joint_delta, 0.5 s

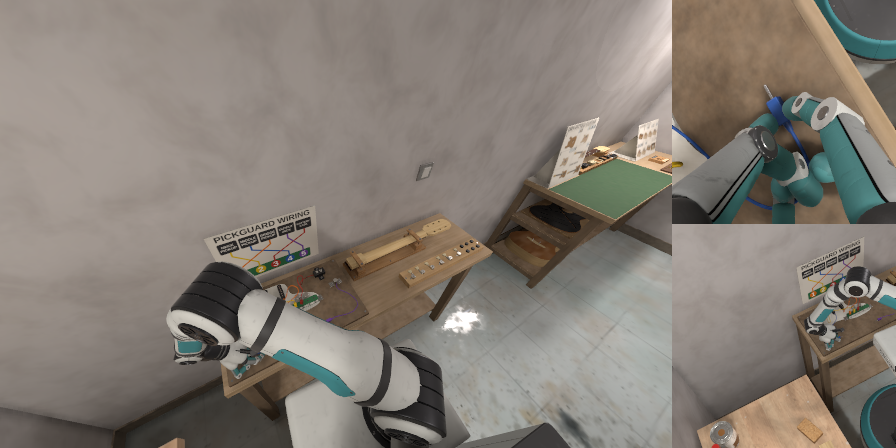R joints -53 55 97 -25 56 -22, 392 299 871, 4 -53 -85, -6 85 -53, 38, tips 0 28 100, 12 -4 148, 16 21 108, -16 22 108, -12 -4 148. Torso joints 788. Base. Camera 19 158 1741, 69 -28 -67, -38 -93 0

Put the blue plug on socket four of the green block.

R500500500500500500499t500500500i485504493m500500500r500500500l512504495 B500500500
